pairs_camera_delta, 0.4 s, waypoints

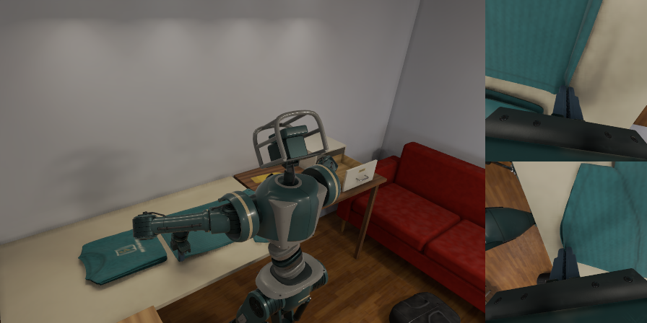R 198 381 1733, -3 89 45, -56 -39 73, 2. L -289 455 1566, -7 87 49, 56 44 -70, 3. Base. Camera 1944, 5 -89 -46

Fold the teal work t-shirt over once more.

R: position x=-2 y=-12 z=-3 rotation rx=-1.4 ry=+0.9 rz=-0.9 grip=-2 | L: position x=+0 y=-4 z=-1 rotation rx=-0.1 ry=+0.0 rz=+0.0 grip=+3
